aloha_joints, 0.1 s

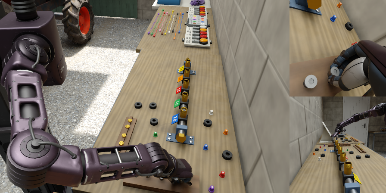R joints 46 76 -67 92 83 -34 -7, 480 -371 877, 0 0 -100, 94 35 0, 6, tips 13 28 104, 20 50 105, 5 45 104, -8 34 51, -18 33 47. Torso joints 699. Base. Camera 330 -749 1495, 10 80 -60, 99 -13 0
[0.807, 1.323, -1.173, 1.606, 1.453, -0.589, -0.122, 0.08, 0.013, 0.028, 0.104, 0.020, 0.050, 0.105, 0.005, 0.045, 0.104, -0.008, 0.034, 0.051, -0.018, 0.033, 0.047, 0.699, 0.000, 0.000, 0.000]

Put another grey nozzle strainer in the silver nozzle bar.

[0.810, 1.332, -1.172, 1.626, 1.414, -0.593, -0.059, 0.00, 0.013, 0.032, 0.104, 0.019, 0.048, 0.104, 0.005, 0.044, 0.104, -0.008, 0.035, 0.051, -0.018, 0.034, 0.046, 0.699, 0.000, 0.000, 0.000]
